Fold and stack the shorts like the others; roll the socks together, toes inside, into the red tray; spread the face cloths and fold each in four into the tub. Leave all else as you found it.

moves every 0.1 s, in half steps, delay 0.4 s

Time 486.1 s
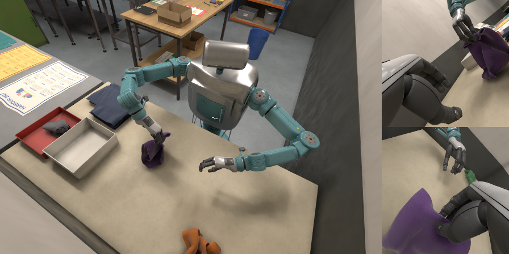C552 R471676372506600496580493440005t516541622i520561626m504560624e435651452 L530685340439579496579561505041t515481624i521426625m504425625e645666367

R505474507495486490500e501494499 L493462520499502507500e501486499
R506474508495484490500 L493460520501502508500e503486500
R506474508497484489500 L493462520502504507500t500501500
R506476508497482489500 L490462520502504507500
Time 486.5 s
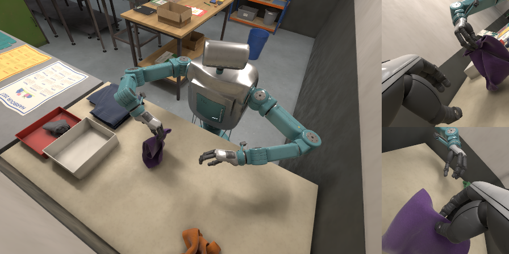C552 R472671373513599492584485448005t517541622i520561626m504560624e434652453 L529677344434575497575566504042t515481624i521425625m504425625e646664368

R506476508497482489500 L488464519499504507500
R506476511497482489500 L488462519499504507500
R508476512497484489500 L490462520501504508500i500499500
R508476512497484489500 L489464522501504508500
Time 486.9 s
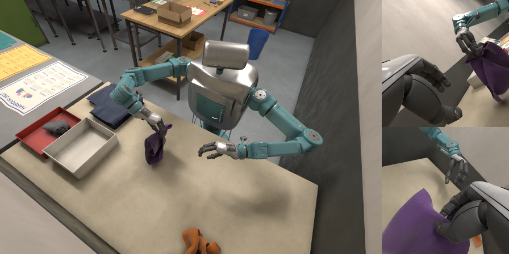C552 R474664375523597490588475459004t517541622i520561626m504560624e435651451 L527667350430571499571570502042t515482624i521425625m504425625e646662367

R508474512497482489500 L487464521499504507500
R508476512497482489500 L486464519499504507500
R508476512497484489500 L486464519501504508500m500499500
R508478512498484490500 L487468521
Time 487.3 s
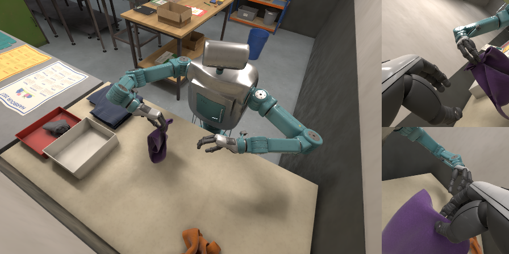C552 R475660377531595491590468470004t518541622i520561626m504560624e437651449 L525660353427568500568573500042t515482624i521425625m504425625e645661366

R508482509498486493500 L488472516500502506500
R506486505500490494500 L492480512
R503492503498494496500 L495488506500502503500
R501496501
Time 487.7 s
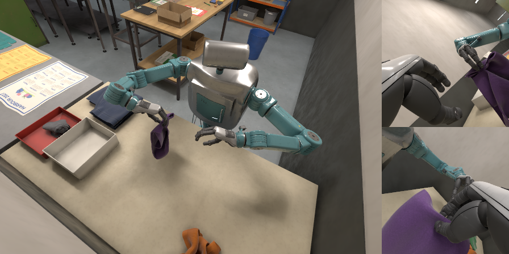C552 R477655380539592493590460482004t518542622i520561626m504560624e438651447 L522652357423564502564577498043t515482624i521424625m504424625e642660364

hold
hold
hold
hold
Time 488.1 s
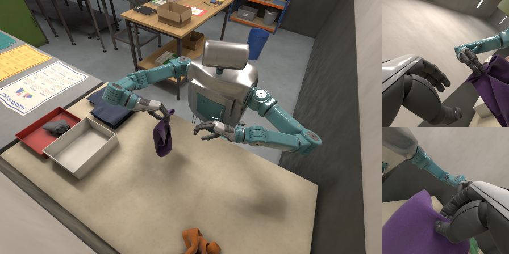C552 R479651381544590495589456490004t518542622i520561626m504560624e440651445 L520648360421562503562579498043t515482624i521424625m504424625e641658363

hold
hold
hold
hold
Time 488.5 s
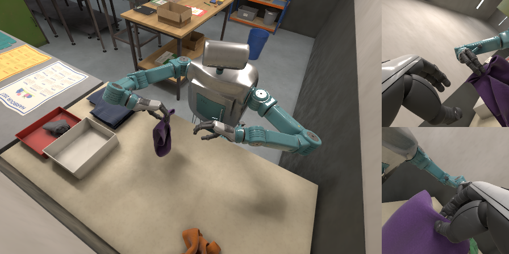C552 R479651381544590495589456490004t518542622i520561626m504560624e440651445 L520648360421561504561579497043t515482624i521424625m504424625e640659363

hold
hold
hold
hold
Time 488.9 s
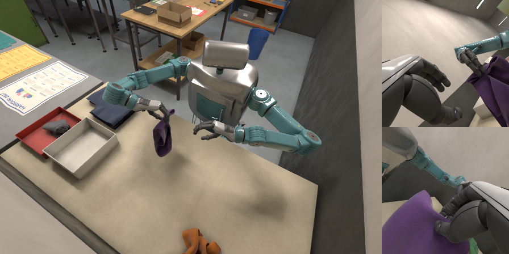C552 R479651381544590495589456490004t518542622i520561626m504560624e440651445 L520648360421561504561579497043t515482624i521424625m504424625e640659363

hold
R500498500 L499500499501498499500
R500494500500502500500 L497502497505496497500
R499490499500504500500 L497504495508494494500e500478500
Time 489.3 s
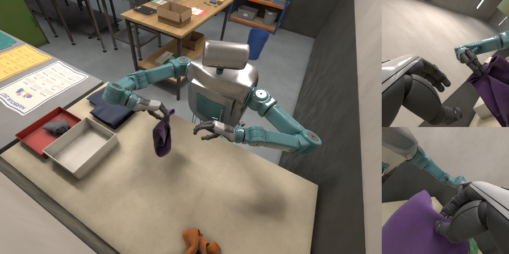C552 R479651381544590495589456490004t518542622i520561626m504560624e440651445 L520648360421561504561579497043t515482624i521424625m504424625e640659363

R498486496500506500500 L494508492512490489500
R497484495500508500500 L491508489516488485500
R500480494500510500500 L488510489517486483500
R500480494500510500500 L487510488517484483500
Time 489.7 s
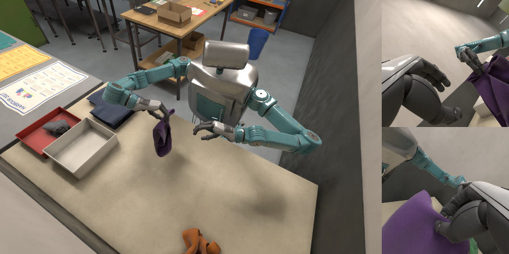C552 R479651381544590495589456490004t518542622i520561626m504560624e440650445 L520648360422562504562578500043t515482624i521424625m504424625e640658363

R498480493500508500500e500482506 L487510491520484483500
R495482493500508500500 L487510491520484483500
R497480495500510500500 L485510490520484483500
R497482495500510500500 L485510490519484485500
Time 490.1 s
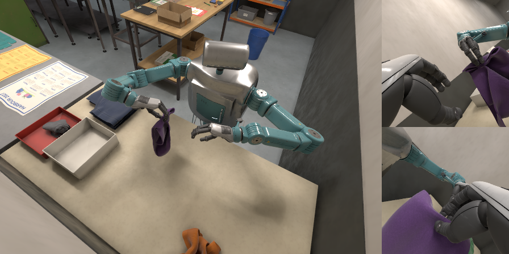C552 R478648380543590492588456484004t518542622i520561626m504560624e440649445 L518650358428569504569571513043t515482624i521424625m504424625e639653362

R498482493499508499500 L484512491519486485500
R498482493499508499500 L485512492519486482500
R500482494500510500500 L485510492519486482500
R498482496500510500500 L484510494517484483500
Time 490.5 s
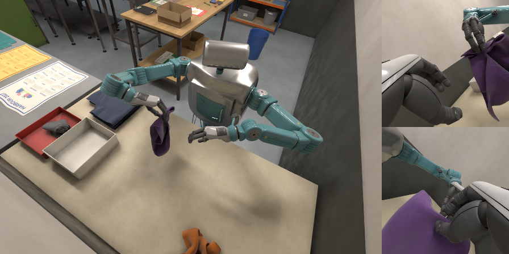C552 R478643379543590490587456479004t518542622i520561626m504560624e440646446 L515653356436577507575559531043t515482624i521424625m504424625e634650360

R497482495500508500500 L484512494519484485500
R497482495500508500500 L487512494519484490500
R500484494500508500500 L487512494517484496500
R498486496500508500500 L490512496516484503500
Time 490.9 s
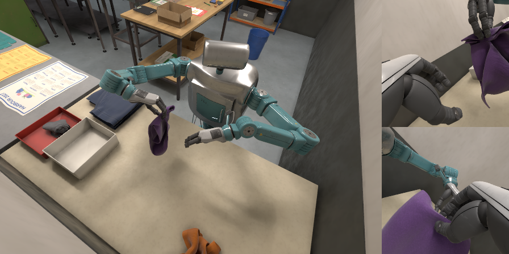C552 R477640377542590487586456473004t518542622i520561626m504560624e439644447 L512655354446583512577544546043t515482624i521424625m504424625e628647357

R498488496500506500500 L490512496516482512500
R498488496500506500500 L491512498515480516500
R500488494500506500500 L490510499515480516500
R498488496500506500500 L489510501515480516500
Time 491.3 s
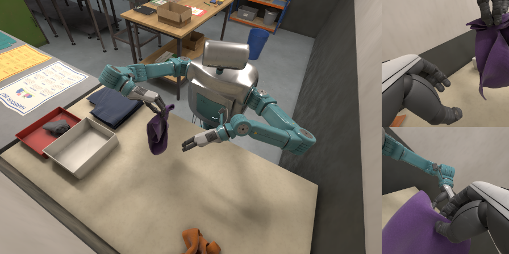C552 R477636376541590484584456468004t517542622i520561626m504560624e440641447 L510658353450585517574531560043t515482624i521424625m504424625e622645355

R498488496500506500500 L486512501515480516500
R498488496500508500500 L486512501516482515500
R498488496500508500500 L485510502516482515500
R498488496500506500500 L485512505515480516500
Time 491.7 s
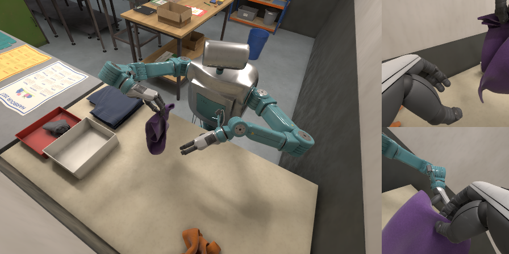C552 R477633375540590482582456463004t517542622i520561626m504560624e440639448 L507660353438576519560529575043t515482624i521424625m504424625e622650355

R498488496500506500500 L483512504515480516500
R498488496500506500500 L483512504516480515500
R498490496500506500500 L483512504516480515500e476520494
R498490496499506499500 L482512505515480516500e476522494
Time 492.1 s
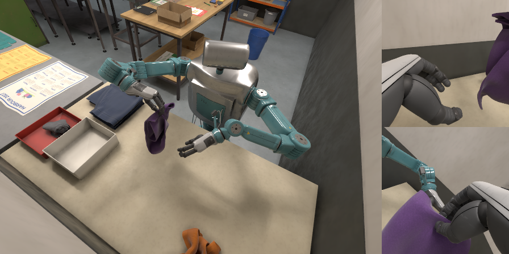C552 R476631374539590481580456459004t517542622i520561626m504560624e440638448 L503662353428567518545526585043t515482624i521424625m504424625e619654354

R500490494499506499500 L481512507515482516500
R498488496500508500500 L481512507515480516500
R498488496500508500500 L482512508515480516500
R498488496500506500500 L481512510516480515500
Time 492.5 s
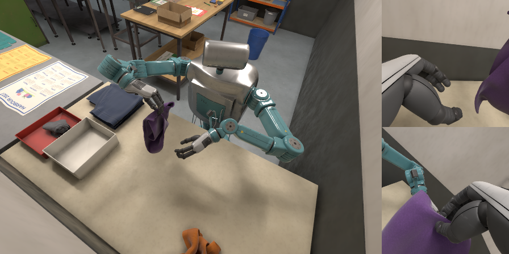C552 R476629373538590479579457456004t517542622i520561626m504560624e440637448 L500664354419557515531520593043t515482624i521424625m504424625e616658353

R498490496500506500500 L479512508516482515500
R498492496500506500500 L481512507515484513500
R498492496 L483510507511484512500
R500494497500504500500 L488506505508488509500
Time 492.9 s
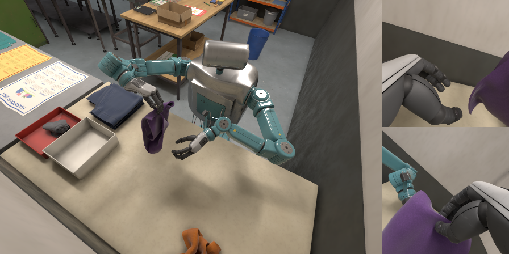C552 R476626372537590477576456452004t517542622i520561626m504560624e440636449 L495666355412546508515512598043t515482624i521424625m504424625e609664352

L493506502506494505500e486504501
R500498500e499494504 L497502500
Ri500487495e499492507
hold
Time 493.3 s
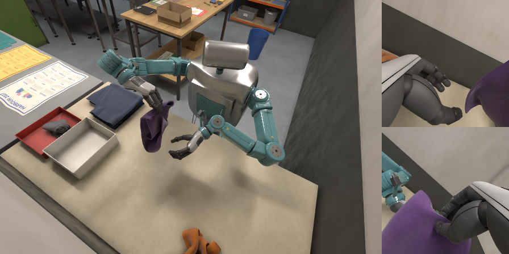C552 R475624371537590476574456449004t516542622i520561626m504560624e441634449 L491668356407536501502503600043t515482624i521424625m504424625e600670353

hold
hold
hold
hold
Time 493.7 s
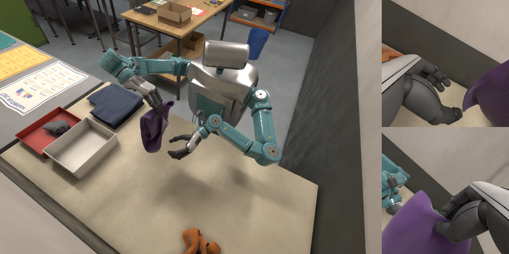C552 R475624371536590475574456449004t516542622i521561626m504560624e441633449 L490668356406534499499500600043t515482624i521424625m504424625e599671353

hold
hold
hold
hold
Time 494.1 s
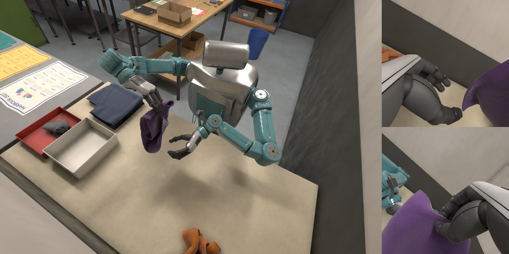C552 R475624371536590475574456448004t517542622i521561626m504560625e441633450 L490668356406534500500500600043t515482624i521424625m504424625e599671353

L497502500
L493502499501498501500t500499500i500502500m500502500
L487504497504498501500t500495500i500503500m500501500
L483506495506496502500t500497500i500502500m500502500
L477508496506496502500t500496500i500503500
L473510495509496502500t501490498i500507499m500504499
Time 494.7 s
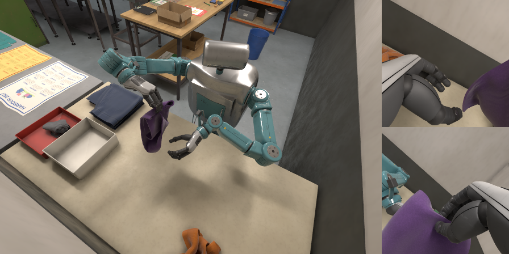C552 R475624371536590475574456448004t517542622i521561626m504560625e441633450 L490669356406534500499500600043t515482624i521424625m504424625e598671353

L471510493509496502500t500498500i500503500m500504500
L473510495509496502500t500495499i500504499m500502500
L473510497506496502500t499503501i500499501
L473510497504496501500t500499500i500501500
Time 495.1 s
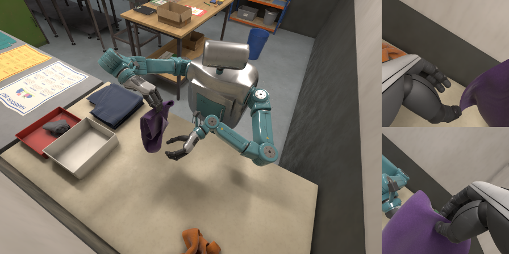C552 R475624371536590475574456448004t517542622i521561626m504560625e441633449 L486670356406533499497496600038t515479625i521427625m504425625e595672353

L472510499501498501500t500496500i500503500m500502500
L472508499t500501500i501500500
L474508499i500499500
L479506500
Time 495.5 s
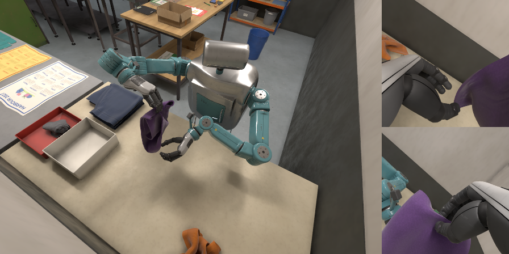C552 R475624371536590475574456448004t517542622i521561626m504560625e441633449 L480672354405531498494490599029t515474624i521431625m504428625e589674354

L484506500
L489504501
hold
hold
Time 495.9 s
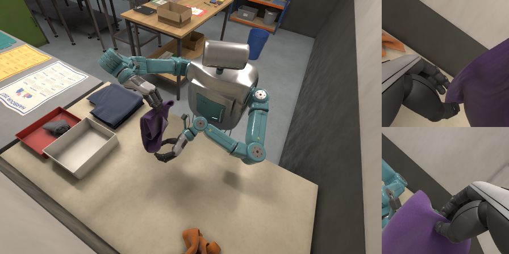C552 R475624371536590475574456448004t517542622i521561626m504560625e441633449 L475674354405531497494490599028t515474624i521432625m504430625e583676356

Lt500498500i500502500m500502500
Li500501500m500501500
Lt501490498i500506499m500503499
Lt500500501i500501500m500500501
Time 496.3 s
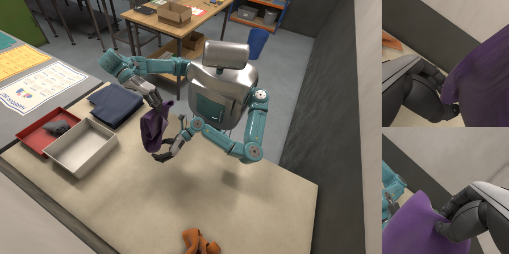C552 R475624371536590475574456449004t517542622i521561626m504560625e441633450 L472675354405531497494490599030t515475624i521431625m504431625e581676356

Lt501493499i500505499m500503500
Lt499502501i500500501m500501501
Lt500497499i500502500m500501499
Lt500491498i500506499m500503499
Lt500501500i500501500m500502500
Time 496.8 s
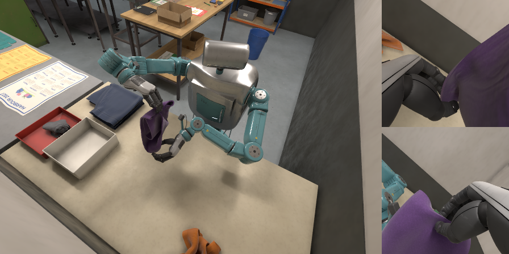C552 R475624371536590475574456448004t517542622i521561626m504560625e441633450 L472675354405531497494490599021t516470624i521435625m504433625e581676356

Lt500494499i500504499m500503500
Lt500504502i500499501m500500501
Lt500499500i500501500m500501500
Lt501492498i500506499m500503499
Lt500498500i500503500m500505500
hold
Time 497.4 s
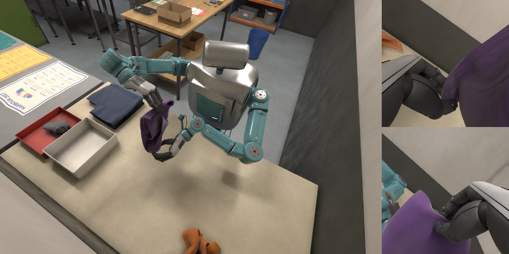C552 R475624371536590475574456448004t517542622i521561626m504560625e441633450 L472675354405531497494490599013t515466623i521439625m504436625e581676356

Lt500498500i500501500m500501500
Lt501487495i499509497m500504498
Lt502481493i499512495m500505497
Lt500502500i500499500m500500501
Lt500494498i500505498m500501500
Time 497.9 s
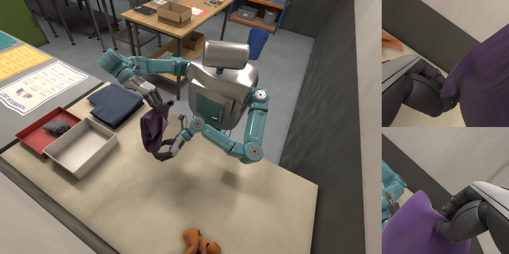C552 R475624371536590475574456448004t517542622i521561626m504560625e441633450 L472675354405531497494490599008t516464624i521442625m504440625e581676356

Lt501486494i500511496m500503499
Lt502483493i499512495m500505497
Lm500504498
Li499512495
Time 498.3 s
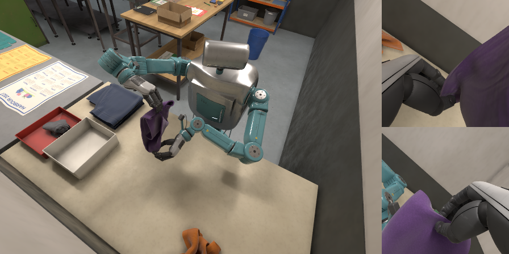C552 R475624371536590475574456449004t517542622i521561626m504560625e441633450 L472675354405531497494490599002t516460622i521443624m504443624e581676356

Lt502484493
Li500513495
hold
hold
Lt502483493m501503499
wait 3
R496502502 L503498497500502497500i499514495m500504499
R493502502501502501500 L505496494500504494500
R490506505 L511490491497508489500
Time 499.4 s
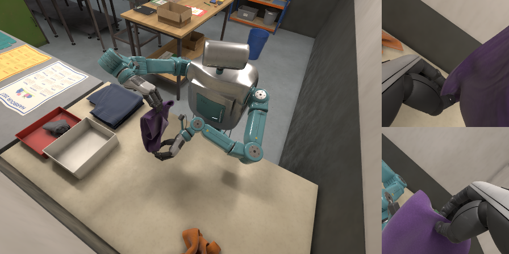C552 R475624371536590475574456449004t517542622i521561626m504560625e441633450 L472675354405531497494490599000t516458622i521443624m505445623e581676356

R486508506502504504500 L515484486495512485500t502482492
R482512508503506505500 L517478483493514481500i500514494m500504498
R479514508503506505500 L519476482493516478500
R479518508503506505500 L519474482493516478500
R482520505503506505500 L519474482493516478500
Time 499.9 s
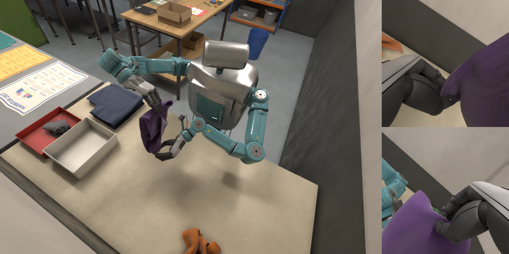C552 R474624371535590476574457448004t517542622i521561626m504560625e440633450 L473674353406535500496491600000t516459623i520444625m505446624e583674355

R485520505504506504500 L520472483492516476500
R489520503504506504500 L519470485492516476500
R492520501503508505500 L516470488490516478500e510452498
R493520499503508505500 L514470491489514477500
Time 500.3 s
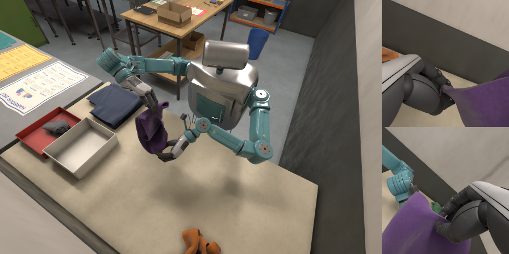C552 R470628373531592476573461444004t516541622i521561626m504560625e438634453 L477670350413549507506496600000t517459623i522444625m504447623e588666353

R496522499504508504500 L512470492486514477500
R494522498504508504500 L512470492485512478500
R494522498504508504500 L511470491483512480500
R496522499503508503500 L510468495483512480500
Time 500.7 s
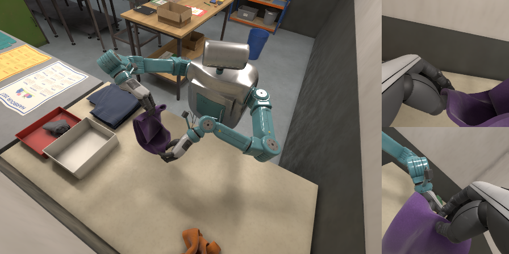C552 R467633374526594477571466438004t516541622i521561625m504560624e436636456 L482663346425565514519501598000t517459623i523445625m504447623e591654352

R497524497503508503500 L510468495485512478500
R497526497503508503500 L508466497485512478500
R497526497503510505500 L511466497485512478500
R497526497503508505500 L510464498483512480500
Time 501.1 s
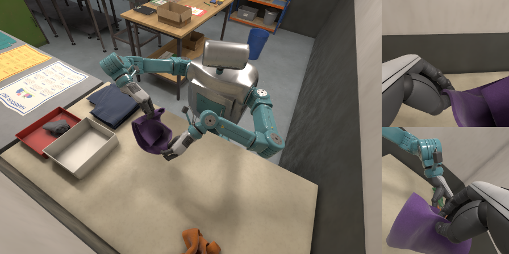C552 R465637373522595479568470433004t516541622i521560625m504560624e434637457 L485657345438577512529508595000t517459623i523445625m504447623e591647353

R498524496503508503500 L507466498485510481500
R498522496503506503500 L507472498488508484500e491466510
R499516499501504501500e496498507 L506482500492506488500
R500510500501502501500 L503488500495504493500
